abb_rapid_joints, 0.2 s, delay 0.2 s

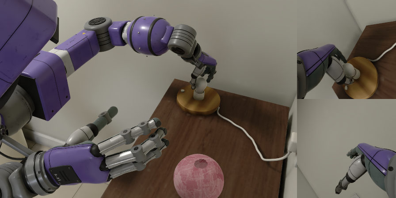R joints 92 21 -32 142 8 -69 118, 465 16 401, 39 91 16, 82 -42 39, 96, tips 15 -12 123, 21 106 124, 4 106 125, -13 107 122. L joints 34 90 11 100 56 -89 63, 454 572 88, -7 4 -100, -53 -84 0, 33, tips 15 -13 124, 15 -80 125, 6 -43 74, -10 -40 66. Torso joints 300. Camera 624 -293 730, -30 71 -64, 92 39 1
T_ROB_R: MoveAbsJ [92.1,20.8,-31.5,142.1,8.4,-69.3,118.4], vmax, fine, tool0;
T_ROB_R: g_MoveTo 96.0;
T_ROB_R: Set_thumb [14.9,-12.0,123.1];
T_ROB_R: Set_index [21.1,105.6,124.2];
T_ROB_R: Set_middle [3.9,106.3,125.3];
T_ROB_R: Set_ring [-12.6,106.7,121.6];
T_ROB_L: MoveAbsJ [34.3,89.6,10.9,100.3,55.9,-89.4,63.2], vmax, fine, tool0;
T_ROB_L: g_MoveTo 33.1;
T_ROB_L: Set_thumb [14.7,-13.4,124.1];
T_ROB_L: Set_index [14.8,-79.7,125.4];
T_ROB_L: Set_middle [6.1,-43.3,74.3];
T_ROB_L: Set_ring [-10.1,-40.0,66.0];
Set_torso [300.2];

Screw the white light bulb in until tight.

T_ROB_R: MoveAbsJ [91.9,20.9,-31.5,142.2,8.4,-69.2,118.4], vmax, fine, tool0;
T_ROB_L: MoveAbsJ [11.2,112.0,13.8,96.4,66.9,-84.4,69.2], vmax, fine, tool0;
T_ROB_L: g_MoveTo 33.6;
T_ROB_L: Set_thumb [14.8,-13.0,124.1];
T_ROB_L: Set_index [14.7,-80.0,125.4];
T_ROB_L: Set_middle [6.1,-43.3,74.4];
T_ROB_L: Set_ring [-10.2,-39.9,66.1];
